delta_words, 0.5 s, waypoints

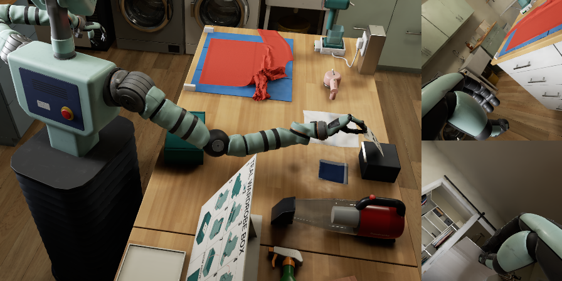R 513 896 1055, 93 33 -15, 32 -95 -5, 0, tips 13 32 104, 18 41 105, 3 43 105. L -457 911 1636, 17 97 17, -68 24 -69, 22, tips 13 -22 104, 18 -57 106, 3 -57 105. Base. Camera 1966, 1 67 74, 100 -2 0

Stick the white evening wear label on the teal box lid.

R left 1 up 28 away 1 tipnear 1 tipright 7t501504499i499495498m500498499 L right 1 tipaway 0 open 1t500500500i500500500m500500500 B500500501
